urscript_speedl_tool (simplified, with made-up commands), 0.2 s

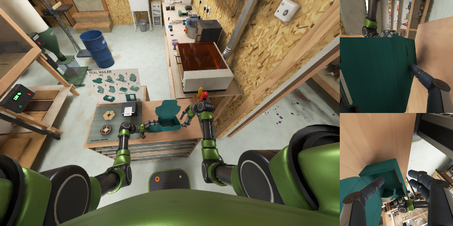R 93 759 393, -50 82 -28, 11 -26 -96, 52, tips 0 -35 146, 12 33 147, -12 35 147. L -98 794 382, 97 -13 22, 13 99 1, 54, tips 0 36 146, 12 -35 147, -12 -35 147. Base. Camera 1761, 0 85 53, 100 0 0

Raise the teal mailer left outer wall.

right: speedl(in_tool([-0.052, -0.002, 0.095, -0.23, 0.12, -0.07]), a=5)
right: rq_move(179)
right: set_thumb([0.000, 0.013, -0.001])
right: set_index([0.000, -0.005, -0.001])
right: set_middle([0.000, -0.014, -0.001])
left: speedl(in_tool([0.000, 0.000, 0.000, 0.00, 0.00, 0.00]), a=5)
left: rq_move(146)
left: set_thumb([0.000, 0.000, 0.000])
left: set_index([0.000, 0.000, 0.000])
left: set_middle([0.000, 0.000, 0.000])
set_base([0.000, 0.000, 0.00])
